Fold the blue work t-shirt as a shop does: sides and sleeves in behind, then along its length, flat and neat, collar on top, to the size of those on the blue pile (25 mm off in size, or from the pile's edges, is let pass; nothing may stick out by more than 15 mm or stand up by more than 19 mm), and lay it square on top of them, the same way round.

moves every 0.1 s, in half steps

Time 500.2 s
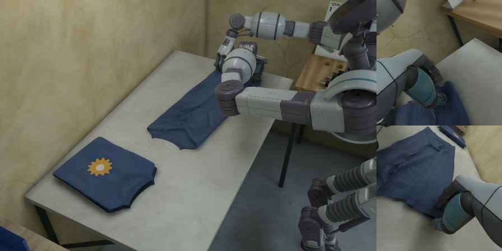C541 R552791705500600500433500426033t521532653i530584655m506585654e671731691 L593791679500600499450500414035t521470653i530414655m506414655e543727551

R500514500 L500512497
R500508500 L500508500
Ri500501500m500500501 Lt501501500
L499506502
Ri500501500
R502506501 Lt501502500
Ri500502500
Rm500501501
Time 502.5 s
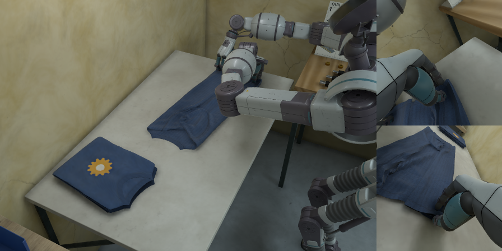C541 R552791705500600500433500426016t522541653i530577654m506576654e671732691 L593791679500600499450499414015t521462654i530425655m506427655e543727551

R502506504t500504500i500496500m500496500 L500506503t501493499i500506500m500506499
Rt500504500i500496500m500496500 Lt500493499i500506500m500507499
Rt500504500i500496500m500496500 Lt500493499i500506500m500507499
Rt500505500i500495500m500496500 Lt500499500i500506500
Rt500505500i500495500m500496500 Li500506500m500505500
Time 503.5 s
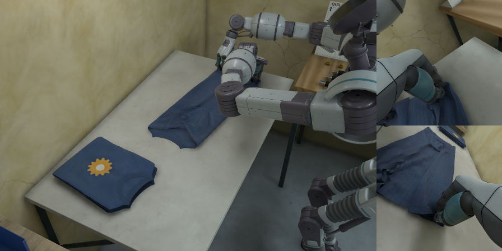C541 R552791705500600500433500426000t521548654i530568655m506566655e671732691 L593791679500600499450500414000t521454653i530436655m506437655e543727550

Rt501507498i500495499m500498499 L500506503
Rt502514495i499490497m500496497
R503508503t502521492i499486495m501494496 Lt502482494
R503506503t503522492i499486495
hold
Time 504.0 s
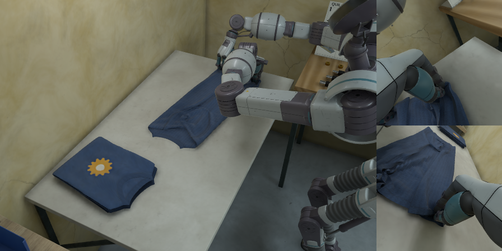C541 R552791705500600500433500426000t520549654i530567655m506565654e671732691 L593791679500600499450500414000t521453653i530436655m506437655e543727551

R500506503
hold
R500508503
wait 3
R502506501
hold
hold
R500508503
hold
hold
R502500501 L500498500
R500492500 L498490499
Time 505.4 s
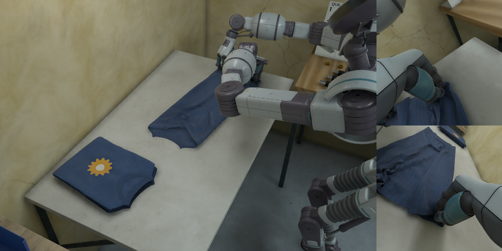C541 R552791705500600500433500426000t520549654i530567655m506565654e671732691 L593791679500600499450499414000t521453653i530436655m506437655e543727550

R497480497 L497478497
R495468493 L495468493
R495458491 L493458489i499513495
R492452488498500499500 L493452486502500501500
R489450485 L490450487503500500500e480472483
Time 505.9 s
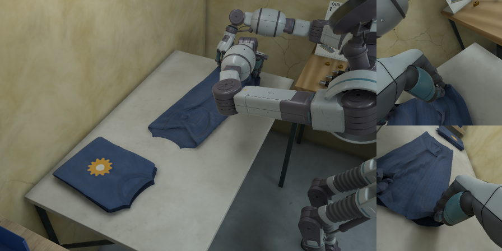C541 R551782703500600500433500426000t520549654i530567655m506565654e671730691 L592781677500600500450500414000t521453653i530436655m506437655e540724548

R487452484 L487452484
R487454481501500498500 L486454483
R485454480 L485452480501500498500
R485452477501500498500 L485452477
R485454477501500498500e489482504 L484454476503500497500
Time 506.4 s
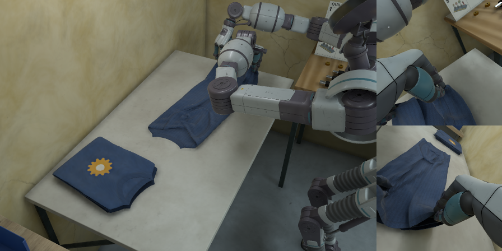C541 R548770698502600501433502426000t520549654i530567655m506565654e668726692 L588769672501600502450502414000t521453653i530436655m506437655e535718543

R482454475503500500500 L482454475
R482456475 L481456473e479476472
R481458473501500498500 L481456473501500498500e479474472
R481456473 L481458473
R479458469503500497500 L482460472501500498500
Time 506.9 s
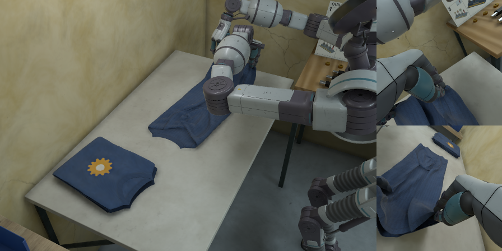C541 R543759692502600502433503426000t520549654i530567655m506565654e664723693 L583759665502600504450504414000t521453653i530436655m506437655e530713536

R479460469 L480458470501500498500
R479462469 L480460470503500497500
R479460472501500498500 L478462471
R479462469504500498500 L479464469501500498500
R479462469504500498500 L478462471503500497500
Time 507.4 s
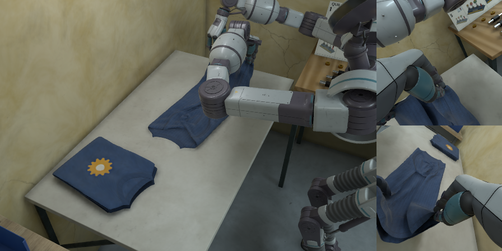C541 R538749684504600505433506426000t520549654i530567655m506565654e657720692 L578749658503600506450507414000t521453653i530436655m506437655e526710528

R477464468503500497500 L477464468e484486463
R477464468503500497500 L476464467503500497500e484486463
R474464465 L477462465e484484460
R476466464504500498500 L474466465503500497500e485490459
R476464464504500498500 L476466464503500497500
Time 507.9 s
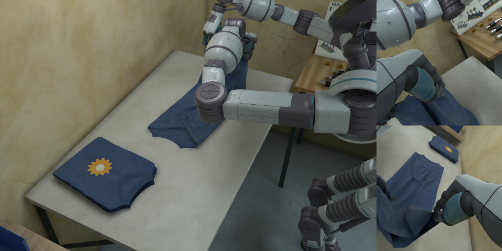C541 R532740676506600508433510426000t520549654i530567655m506565654e650717691 L572740650506599508450510414000t521453653i530436655m506437655e522707518

R474468463e465480494 L474468463503500497500
R473470464503500497500 L474470463503500497500
R474470463503500497500 L474472463
R472472461504500498500 L473474464503500497500
R474474463 L472474461
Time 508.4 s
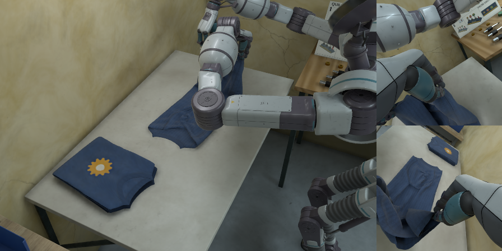C541 R525732667508599511433513427000t520549654i530567655m506565654e641713689 L566732641508599511451514414000t521453653i530436655m506437655e519706507

R472476461504500498500 L472478461504500498500
R472478461 L472476461e492494454
R472478458503500497500 L472480461503500497500e493494455
R474480460503500497500 L471478460503500497500
R472480458504500498500 L472482458503500497500
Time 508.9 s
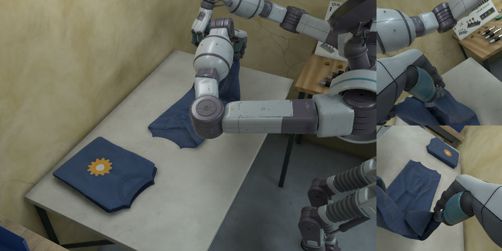C541 R519727657510599513434516427000t520549654i530567655m506565654e631710685 L559727631510599514451517414000t521453653i530436655m506437655e517705496

R469482459504500498500 L469482459503500497500
R468482457504500498500 L471484457
R471486457 L471484457503500497500
R474486463503500500500 L472486461
R477488468503500500500e470484486 L476490467501500498500e500500463
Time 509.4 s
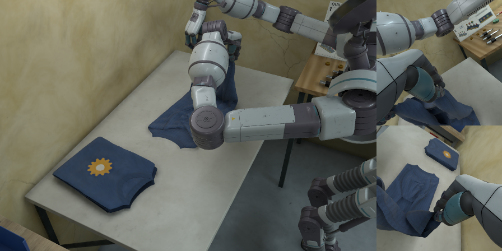C541 R511723647511598516434519428000t520549654i530567655m506565654e621707681 L552723621512598516452520415000t521453653i530436655m506437655e516707485

R482492475501500498500 L482492477501500498500e499496473
R489496483501500498500 L489496483
R494498492
hold
R500500500
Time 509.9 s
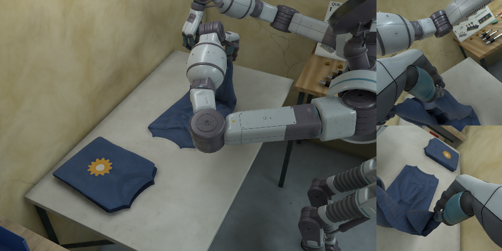C541 R509722644512598517434521428000t520549654i530567655m506565654e617705679 L550722618512598517452521415000t521453653i530436655m506437655e516707480

hold
L500500500
hold
hold
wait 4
R496500499 L498500496
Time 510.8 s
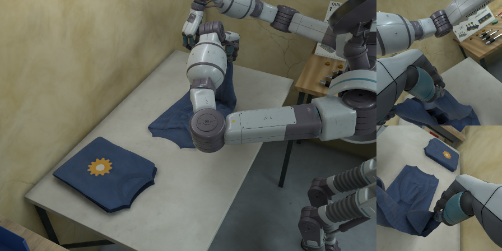C541 R509722644512598517434521428000t520549654i530567655m506565654e617705679 L550722618512598517452521415000t521453653i530436655m506437655e516707480

R493500496 L499500492
R487500494501500498500 L499500486503500500500
R484500491 L498500480
R478500489 L498500475
R475500487503500500500 L498500472501500498500
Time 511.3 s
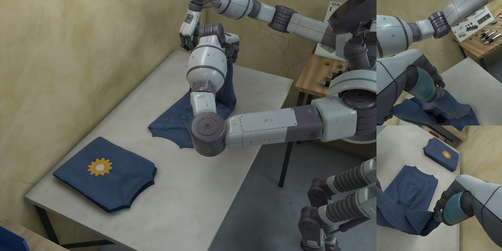C541 R506722643513598517434521428000t520549654i530567655m506565654e614705676 L549722614512598518452522415000t521453653i530436655m506437655e517708476

R473500488 L499500470
R473500488504500498500 L498500472503502497500
R476500491 L498498475
R479498490 L498502477501500498500
R484500494 L499500483
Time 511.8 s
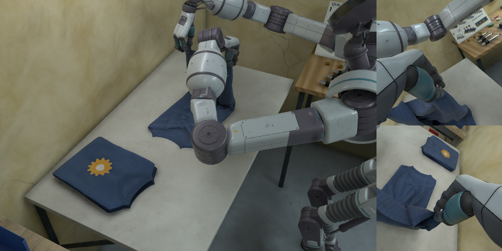C541 R500722640514597519434524428000t520549654i530567655m506565654e608703672 L549722608514597520451524416000t521453653i530436655m506437655e518710469

R490500497 L501500490
L501498496
hold
hold
hold
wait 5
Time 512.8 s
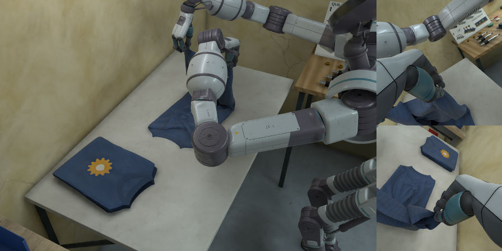C541 R498722640514597519434524428000t520549654i530567655m506565654e607703671 L549722606514597520452524416000t521453653i530436655m506437655e518710468

R497502495501500498500 L497504495
R494506492 L495506491501500498500e502500486
R489512485 L490512484
R485516480501500498500 L485516480503500500500
R482520475504500498500 L482522475503500500500
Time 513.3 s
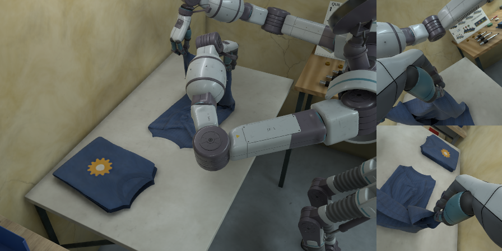C541 R496725636515597520435525429000t520549654i530567655m506565654e604703669 L547725603514597521452525416000t521453653i530436655m506437655e519711464

R479524472 L479524472503500497500
R479526469504500498500e483500483 L479526469503500497500
R478526471 L480526470503500497500
R479524472503500497500 L480528470
R480528470 L479528472501500498500
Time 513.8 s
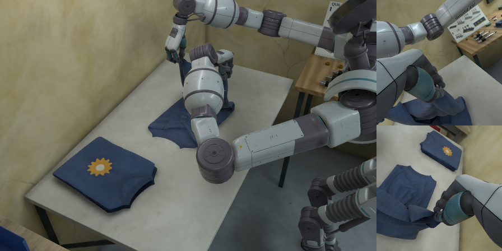C541 R491731629517596523435528429000t520549654i530567655m506565654e599704665 L542731595516596523453528417000t521453653i530436655m506437655e521716455

R480526470503500500500 L479528472504500498500
R480526470503500500500 L479526472
R480528470504500498500 L480528470503500497500e513512466
R482528472 L479528472501500498500
R480528470504498498500 L479530472503500497500
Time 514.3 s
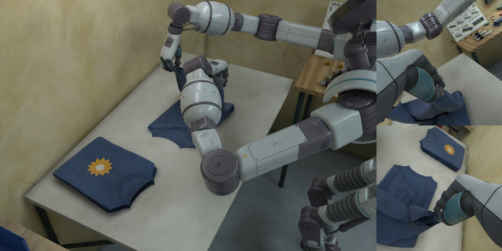C541 R486738622518595525435531430000t520549654i530567655m506565654e594706659 L537738589518595526453531417000t521453653i530436655m506437655e525720447

R481528473504500498500 L478528474504500498500
R482528472504500498500 L478530474504500498500
R483530470504500498500 L481530473504500498500
R483530470504500498500 L481530473503500497500
R482530472504500498500 L479530475503500497500
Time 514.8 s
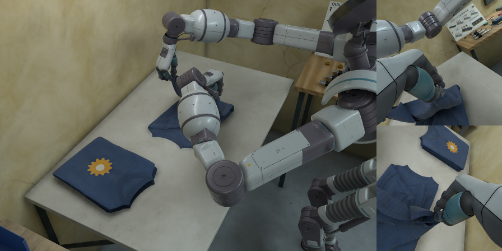C541 R482746615520594529436535431000t520549654i530567655m506565654e589708653 L532745582520594529454535419000t521453653i530436655m506437655e529725440

R482530475504500498500e481500476 L479530475503500497500
R482530472503500497500 L479530475504500498500
R483530473503500497500 L479530475504500498500
R483532470504500498500 L479532475e514508478
R483532473504500498500 L479532475503500497500e512508479
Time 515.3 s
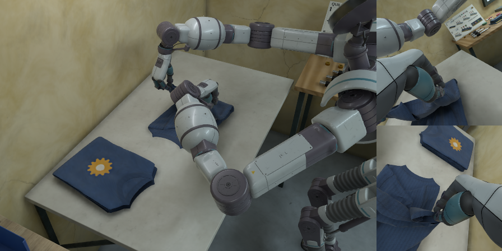C541 R477753609523592531437539433000t520549654i530567655m506565654e584709646 L527753576522592532454538420000t521453653i530436655m506437655e532729434

R483532473504500498500 L479532475503500497500e514510480
R483532473504500498500 L481532476503500497500e514514483
R485530472504500498500 L481530476504500498500e514512483
R485530472504500498500 L479532475504500498500e513512485
R483532473504500498500 L479532475504500498500
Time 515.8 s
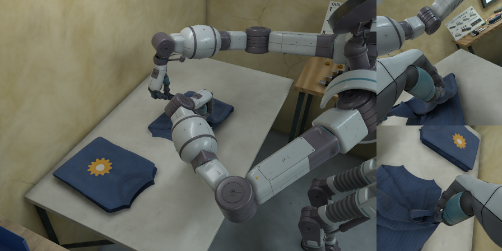C541 R473761602525591534438542434000t520549654i530567655m506565654e579711638 L522761570524590535455542421000t521453653i530436655m506437655e536732430

R483530473504498498500 L480530478503500497500
R485532474 L481534476503500497500
R486532473504500498500 L481532476503500497500
R485532474 L481534476504500498500
R485532472504500498500 L480532478
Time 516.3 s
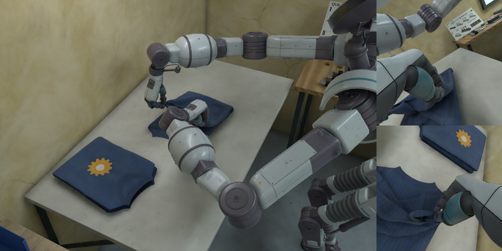C541 R470769595526589537439545435000t520549654i530567655m506565654e575713629 L517769564527589538456546423000t521453653i530436655m506437655e539735427

R483532473504500498500 L480534478504500498500
R485534472504500498500 L480532478503500497500
R485532474504500498500 L481534476503500497500m500507496e508506491
R488530477503500497500e484496463 L483528480
R491524479e486492470 L484524484503500500500
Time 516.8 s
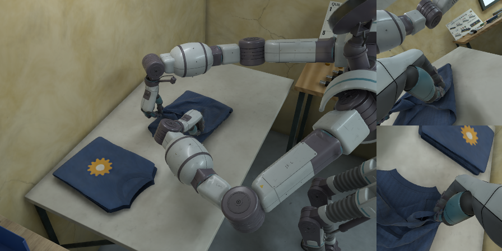C541 R466777589529587540440549436000t520549654i530567655m506565654e571714619 L512777559528587540457549424000t521453653i530436655m505437655e541738425

R493516486503500500500e488490480 L489518488
R495514491e492494485 L492514491501500498500
R495508496e494494492 Lt503482494
L498502499
hold
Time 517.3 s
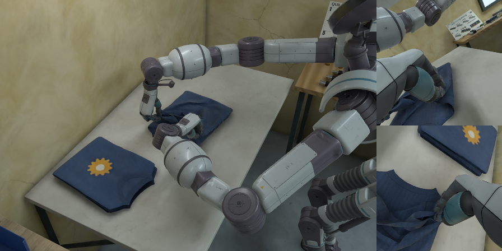C541 R465779587529587541440549437000t520549654i530567655m506565654e569712615 L511779557529586541458550424000t521452653i530436655m505437655e542739425

hold
hold
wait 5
R497496500 L501496498
R494492500e492484494 L504492495
R492486501e491478489 L505486491
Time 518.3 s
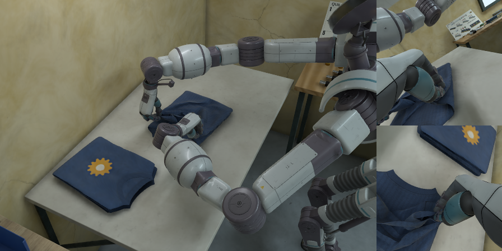C541 R465779588529587540440549437000t520549654i530567655m506565654e569711615 L511778557529587541458550424000t521452653i530436655m505437655e542739425

R487484503e490476484 L506484487
R485484503e488482474 L507484485
R480486502e486484467 L509488484
R480492499 L507492482
R481498497 L504498480
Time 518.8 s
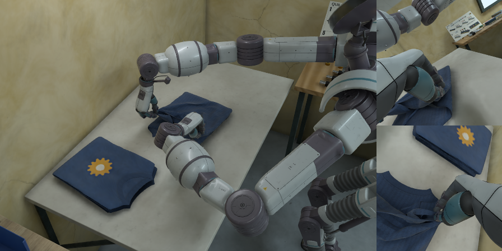C541 R461775588529587540440549437000t520549654i530567655m506565654e566707608 L513775554529587541458550424000t521452653i530436655m505437655e544736421

R483504496 L500502479
R482510493 L500510482
R484516491 L499516483
R485516493 L499518486
R490514494 L497514487
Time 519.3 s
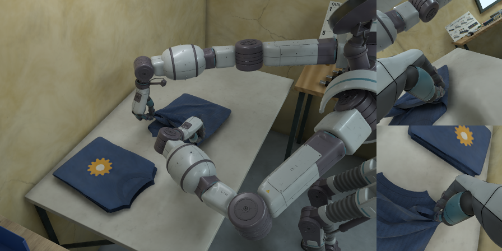C541 R457778587529587540440549437000t520549654i530567655m506565654e564706596 L513777549529586541458550424000t521452653i530436655m505437655e546736418

R494512495 L498512493
L498506496
hold
R499500502
hold
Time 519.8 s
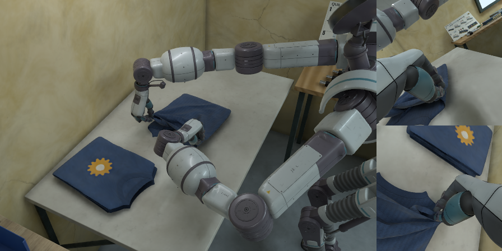C541 R456779586529587540440549437000t520549654i530567655m506565654e563706591 L513779548529587541458550424000t521452653i530436655m505437655e546737417

hold
hold
R501500498 L499500502
R504502498 L495502503
R508504496 L493504505
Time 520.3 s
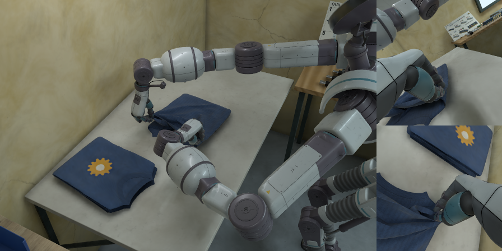C541 R456779586529587541440549437000t520549654i530567655m506565654e563706593 L512779548529587541458550424000t521452653i530436655m505437655e546737418

R509504495 L491504508
R514504493 L491504511
R515506492 L487504512
R516506493 L485506511
R516506490498500499500 L485506511
